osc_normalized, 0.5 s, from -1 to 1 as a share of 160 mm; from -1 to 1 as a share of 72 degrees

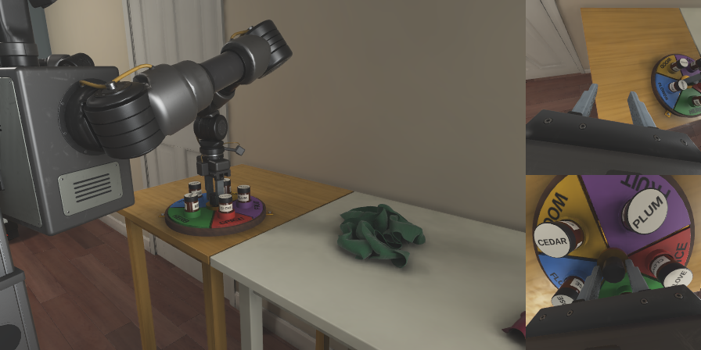R 466 -99 874, 0 0 -100, -33 -94 0, 43. L 529 253 1026, 53 -36 -77, -57 -82 0, 55. Camera -319 -765 1237, 81 51 -28, 53 -85 -2

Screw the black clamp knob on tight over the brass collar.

[-0.003, 0.000, 0.002, -0.002, 0.001, 0.823, 0.22, 0.000, 0.000, 0.000, 0.000, 0.000, 0.000, 0.01]
